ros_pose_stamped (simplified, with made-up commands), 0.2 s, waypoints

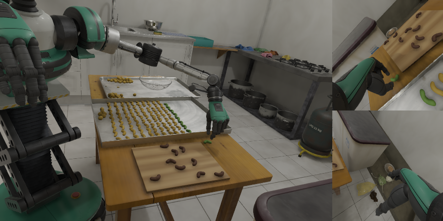R 488 -167 337, 0 0 -100, 100 0 0, 96, tips 15 -12 123, 21 106 124, 4 106 125, -13 107 122, -28 104 102. L 582 468 41, -1 1 -100, -79 62 1, 11, tips 15 -29 124, 15 -66 125, 7 -43 75, -10 -40 66, -22 -39 60. Base. Camera 903 -307 490, -54 74 -41, 76 63 13
right_pose: {position: {x: 0.4879, y: -0.1674, z: 0.3371}, orientation: {x: 0.707, y: 0.707, z: 0.001, w: 0.000}}
right_gripper: {position: 0.0960}
right_thumb: {thumb_x: 0.0149, thumb_y: -0.0120, thumb_z: 0.1231}
right_index: {index_x: 0.0211, index_y: 0.1056, index_z: 0.1242}
right_middle: {middle_x: 0.0039, middle_y: 0.1063, middle_z: 0.1253}
right_ring: {ring_x: -0.0126, ring_y: 0.1067, ring_z: 0.1216}
right_little: {little_x: -0.0281, little_y: 0.1044, little_z: 0.1022}
left_pose: {position: {x: 0.5822, y: 0.4678, z: 0.0413}, orientation: {x: 0.438, y: -0.899, z: -0.006, w: 0.003}}
left_gripper: {position: 0.0106}
left_thumb: {thumb_x: 0.0154, thumb_y: -0.0287, thumb_z: 0.1238}
left_index: {index_x: 0.0155, index_y: -0.0656, index_z: 0.1250}
left_middle: {middle_x: 0.0067, middle_y: -0.0430, middle_z: 0.0745}
left_ring: {ring_x: -0.0097, ring_y: -0.0404, ring_z: 0.0657}
left_little: {little_x: -0.0215, little_y: -0.0390, little_z: 0.0597}
base: {forward: 0.0000, left: 0.0000, turn_left: 0.000}

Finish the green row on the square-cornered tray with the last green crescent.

right_pose: {position: {x: 0.4879, y: -0.1674, z: 0.3371}, orientation: {x: 0.707, y: 0.707, z: -0.001, w: 0.000}}
left_pose: {position: {x: 0.5776, y: 0.4620, z: 0.0168}, orientation: {x: 0.438, y: -0.899, z: -0.006, w: 0.003}}
left_gripper: {position: 0.0108}
left_thumb: {thumb_x: 0.0154, thumb_y: -0.0297, thumb_z: 0.1238}
left_index: {index_x: 0.0155, index_y: -0.0646, index_z: 0.1250}
left_middle: {middle_x: 0.0066, middle_y: -0.0431, middle_z: 0.0747}
left_ring: {ring_x: -0.0096, ring_y: -0.0405, ring_z: 0.0649}
left_little: {little_x: -0.0211, little_y: -0.0391, little_z: 0.0597}
base: {forward: 0.0001, left: 0.0003, turn_left: -0.001}
